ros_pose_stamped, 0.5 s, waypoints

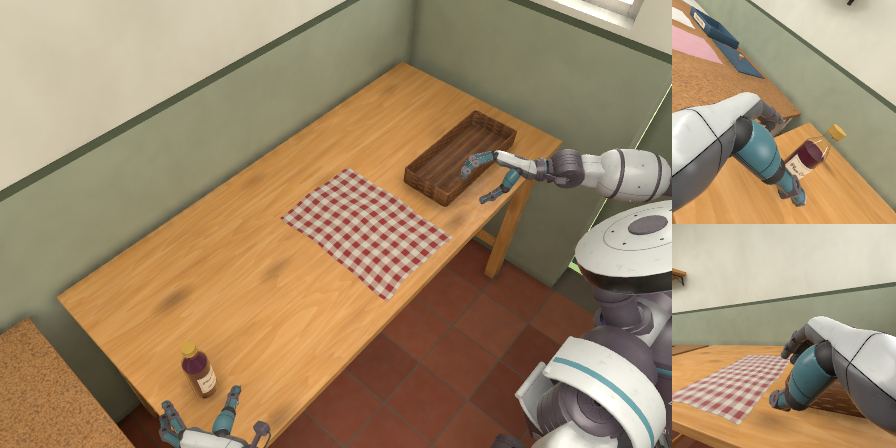R 623 -281 122, 35 71 -61, 86 0 50, 65, tips 22 15 154, 30 100 155, 6 100 155. L 671 650 130, 80 -46 -38, -50 -87 0, 119, tips 22 14 152, 30 -130 154, 6 -130 154. Base. Camera 159 773 1246, 45 -46 -77, -72 -70 0
right_pose: {position: {x: 0.6233, y: -0.2808, z: 0.1221}, orientation: {x: -0.559, y: -0.702, z: -0.431, w: 0.091}}
right_gripper: {position: 0.0646}
right_thumb: {thumb_x: 0.0215, thumb_y: 0.0153, thumb_z: 0.1535}
right_index: {index_x: 0.0296, index_y: 0.1004, index_z: 0.1547}
right_middle: {middle_x: 0.0057, middle_y: 0.1002, middle_z: 0.1545}
left_pose: {position: {x: 0.6710, y: 0.6498, z: 0.1296}, orientation: {x: 0.801, y: -0.215, z: 0.540, w: 0.142}}
left_gripper: {position: 0.1190}
left_thumb: {thumb_x: 0.0215, thumb_y: 0.0137, thumb_z: 0.1519}
left_index: {index_x: 0.0299, index_y: -0.1296, index_z: 0.1536}
left_middle: {middle_x: 0.0058, middle_y: -0.1302, middle_z: 0.1545}
base: {forward: 0.0000, left: 0.0000, turn_left: 0.000}

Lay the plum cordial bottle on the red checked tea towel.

right_pose: {position: {x: 0.6234, y: -0.2807, z: 0.1225}, orientation: {x: -0.559, y: -0.702, z: -0.431, w: 0.091}}
right_gripper: {position: 0.0647}
right_thumb: {thumb_x: 0.0215, thumb_y: 0.0158, thumb_z: 0.1535}
right_index: {index_x: 0.0296, index_y: 0.1000, index_z: 0.1547}
right_middle: {middle_x: 0.0059, middle_y: 0.1000, middle_z: 0.1545}
left_pose: {position: {x: 0.7020, y: 0.6352, z: 0.1112}, orientation: {x: 0.802, y: -0.216, z: 0.539, w: 0.143}}
left_gripper: {position: 0.1071}
left_thumb: {thumb_x: 0.0216, thumb_y: 0.0046, thumb_z: 0.1531}
left_index: {index_x: 0.0299, index_y: -0.1204, index_z: 0.1549}
left_middle: {middle_x: 0.0058, middle_y: -0.1204, middle_z: 0.1544}
base: {forward: 0.0001, left: -0.0001, turn_left: 0.000}
